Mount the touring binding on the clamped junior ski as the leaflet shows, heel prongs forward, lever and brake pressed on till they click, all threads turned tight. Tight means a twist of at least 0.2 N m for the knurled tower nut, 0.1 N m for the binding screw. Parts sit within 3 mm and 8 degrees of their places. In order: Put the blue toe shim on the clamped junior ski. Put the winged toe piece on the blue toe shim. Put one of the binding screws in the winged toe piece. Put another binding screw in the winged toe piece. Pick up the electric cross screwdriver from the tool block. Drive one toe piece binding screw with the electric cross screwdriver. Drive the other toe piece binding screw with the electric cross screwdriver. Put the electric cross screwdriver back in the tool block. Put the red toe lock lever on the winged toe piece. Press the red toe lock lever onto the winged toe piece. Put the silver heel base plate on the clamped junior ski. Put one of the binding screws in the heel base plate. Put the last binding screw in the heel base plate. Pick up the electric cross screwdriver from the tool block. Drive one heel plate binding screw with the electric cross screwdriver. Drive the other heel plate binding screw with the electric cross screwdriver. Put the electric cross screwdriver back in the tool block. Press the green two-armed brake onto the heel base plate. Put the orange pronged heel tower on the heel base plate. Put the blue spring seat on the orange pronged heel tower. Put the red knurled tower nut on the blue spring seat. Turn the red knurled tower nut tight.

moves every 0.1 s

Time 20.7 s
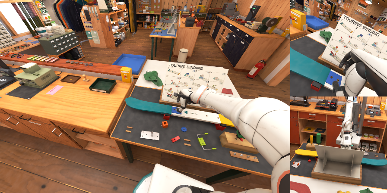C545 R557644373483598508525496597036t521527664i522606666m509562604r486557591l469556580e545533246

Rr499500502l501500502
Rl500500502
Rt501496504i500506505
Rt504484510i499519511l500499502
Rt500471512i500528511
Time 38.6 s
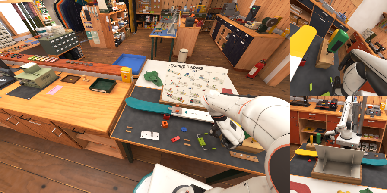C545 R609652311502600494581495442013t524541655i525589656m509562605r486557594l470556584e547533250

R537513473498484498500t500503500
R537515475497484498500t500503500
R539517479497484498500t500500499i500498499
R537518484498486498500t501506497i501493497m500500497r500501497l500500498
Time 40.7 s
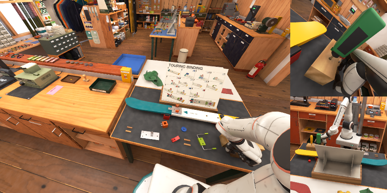C545 R632671300507599491595490471004t525549655i525586657m509562605r486557594l470556585e553534254

Ri501495500
Rt500502500i500495500
Rt500502500i500495500
Rt500503500i500495500
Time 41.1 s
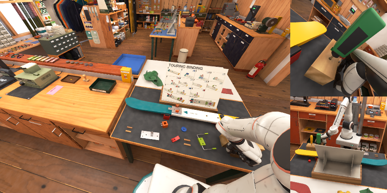C545 R632671300507599491595490471000t525552655i526580657m509562605r486557594l470556585e553534254

Rt500504500i501495500
Rt500504500i501495500
Rt500500499i500499499
Rt500502498i500497497m500500498r500500497l500500498
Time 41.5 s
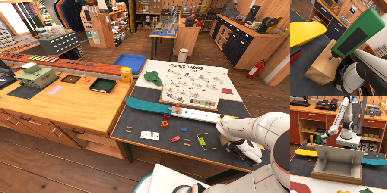C545 R632671300507599491595490471000t524554655i526578657m509562605r486557594l470556585e553534254

Rt500503497i500496496m500500495r500500496l501500496
Rt501504498i501496498r500500496
Rm500500495r500500496l501501496
Rm500500496r500500496l501501496
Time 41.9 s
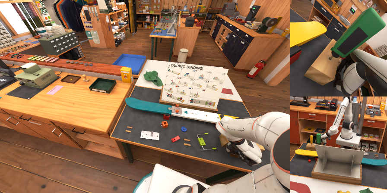C545 R632671300507599491595490471000t525553655i527577657m509562599r486557589l470556580e553534254

Rm500500496r500500496
Ri500496498m500500496r500501496l500501497
Rm500500496r500501496l500501497
hold
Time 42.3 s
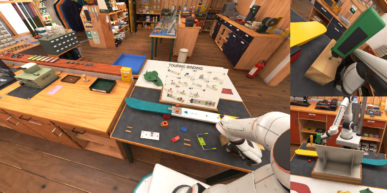C545 R632671300507599491595490471000t525553655i526577657m509562595r486558584l470557576e553534254

Rm500501497r499501497l500501498
R500500500
hold
Rr500502499
hold
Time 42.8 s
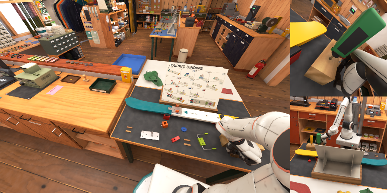C545 R632671300507599491595490471000t525553655i526577657m509563592r486560581l469558574e553534254

hold
R499496500
R499491500
R496486499
R490484500
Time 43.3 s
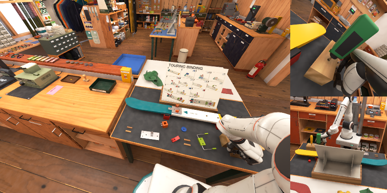C545 R631667300507599491595490471000t525553655i526577657m509563592r486560581l469558574e550533251

R477482503500499501500
R465480507500498501500
R459480513500498501500
R458482519500498501500
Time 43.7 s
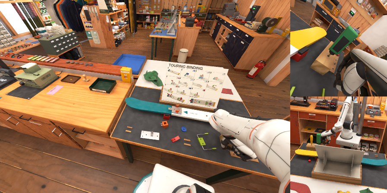C545 R620660303508599492596490472000t525553655i526577657m509563592r486560581l469558574e544533241

R459484525501497502500
R460485528501497503500
R462485530500498503500
R463486533500498503500
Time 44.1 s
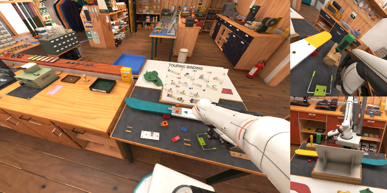C545 R600651315508599493597490476000t525553655i526577657m509563592r486560581l469558574e544533239

R465487534501497502500
R467487535501497502500
R467488537501497503500
R468489538
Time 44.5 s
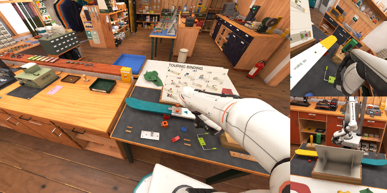C545 R585646331508600494597491480000t525553655i526577657m509563592r486560581l469558574e545533247

R469489539501498502500
R469490540501497502500
R469491541501497502500
R471493541501497502500
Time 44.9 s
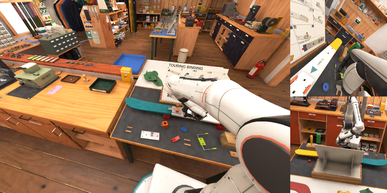C545 R571641348507600495598492483000t525553655i526577657m509563592r486560581l469558574e543534260

R471495542502497502500
R471498542502497501500
R472505540501497501500
R475513536
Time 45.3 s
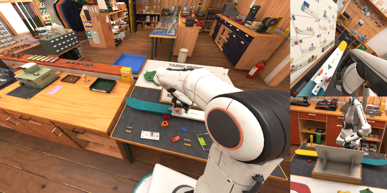C545 R559641366507600496599493486000t525553655i526577657m509563592r486560581l469558574e539539275

R484520523502498502500
R494521509
R499513502
R500504500
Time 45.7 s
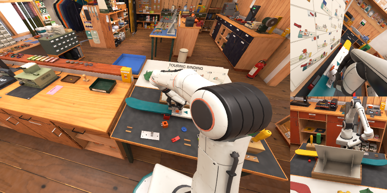C545 R554649372505600497599494488000t525553655i526577657m509563592r486560581l469558574e537542282

R501500499501500500500
hold
hold
R500502499
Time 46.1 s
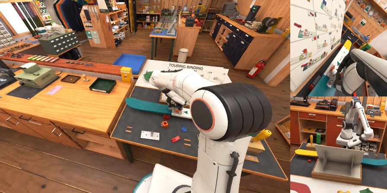C545 R554649373505600497599494488000t525553655i526577657m509563592r486560581l469558574e537542282

R500505499
R500505499
R501502499
R502501498
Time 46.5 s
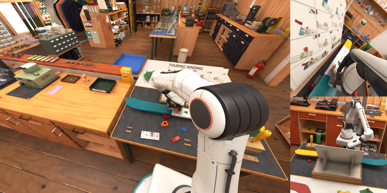C545 R554651373505600497599494488000t525553655i526577657m509563592r486560581l469558574e537543283

hold
R501501498
R501501499
R501501499
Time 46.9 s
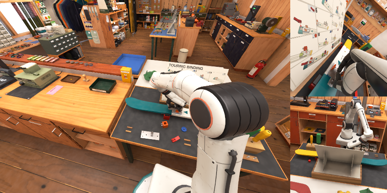C545 R554652372505600497599494488000t525553655i526577657m509563592r486560581l469558574e537543283

R501501499
R500501499
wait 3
R501499499
hold
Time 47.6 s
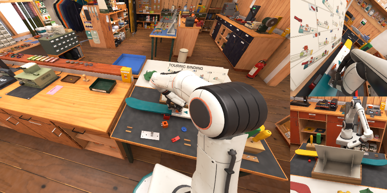C545 R554652373505600497599494488000t525553655i526577657m509563592r486560581l469558574e537543283

R502499498
hold
hold
hold
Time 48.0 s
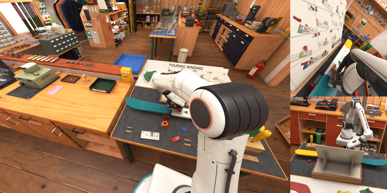C545 R554652372505600497599494488000t525553655i526577657m509563592r486560581l469558574e537543283

R500500500
hold
R500501499
R500502499
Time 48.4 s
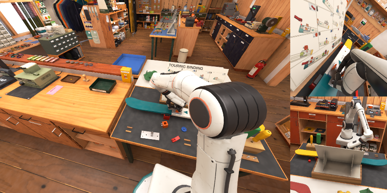C545 R554653373505600497599494488000t525553655i526577657m509563592r486560581l469558574e537543283

R500503499
R500503499t501503499i501497499
Rt500501500i500499500
Rt500499500i500501500
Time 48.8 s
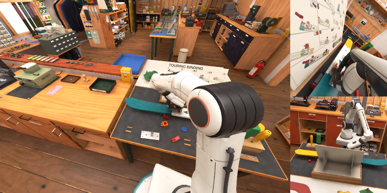C545 R554654373505600497599494488000t525554655i526578657m509563592r486560581l469558574e536543284

R501499499t500498500i500501499
Rt500497500i500502499
Rt500495500i499506500m500500503r500499502l500499502
Ri499507500m500499507r500497505l501497504
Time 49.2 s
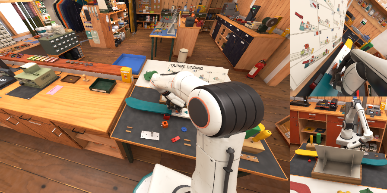C545 R554654373505600497599494488002t525549655i526582657m509563593r486559583l469558575e536543284

Rm500500506r500496505l501497505
Rr500499508l501497504
Rm500500503r500500506l501498504
R500498499r500501505l500500502
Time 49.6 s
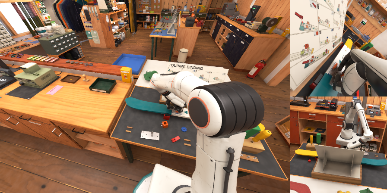C545 R554654373505600497599494488005t525548655i525586657m509562599r486557591l470554581e536543284

R500494499m499500503r500500503l501500502
R501488499m499500503l500501502
R501483498m500500503
R501483499m500500503l500501502
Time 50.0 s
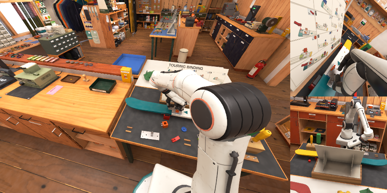C545 R554649373505600498599494488005t525548655i525586657m509562603r486557593l470555583e537542282

R501489499m500500503
hold
Rm500500502
hold
R501498497t500498500i500502500
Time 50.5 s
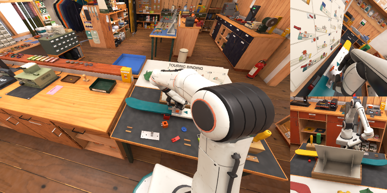C545 R554647373505600497599494488005t525548655i525586657m509561605r486557593l470555584e537542281

R505490488
R511482476
R519483464
R524488456
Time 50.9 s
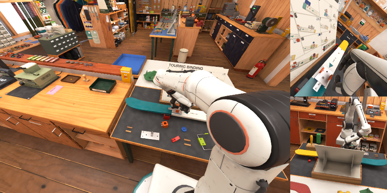C545 R560642361505600498599495488008t525546655i525588657m509562606r486557593l470555584e540537271

R528492453499500500500
R530494452
R531496455
R533497456
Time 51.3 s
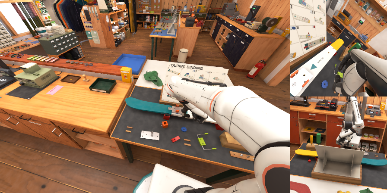C545 R573639341504600498599495488008t525546655i525588657m509562606r486557593l470555584e544533250

R535498456498501499500
R536499458498501498500
R537500460
R539501461
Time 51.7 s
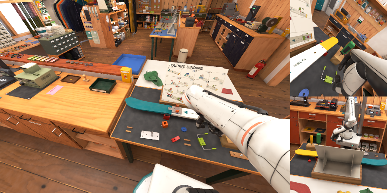C545 R589639323505600497599495488008t525546655i525588657m509562606r486557593l470555584e544534232

R541503462498501498500
R542504465
R544506468
R545507470498500497500
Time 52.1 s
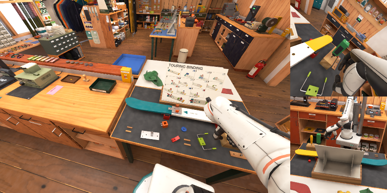C545 R605641310505600496599495488008t525546655i525588657m509562606r486557593l470555584e538536223

R546510474
R548513478
R549519482499501497500
R547523487499501497500
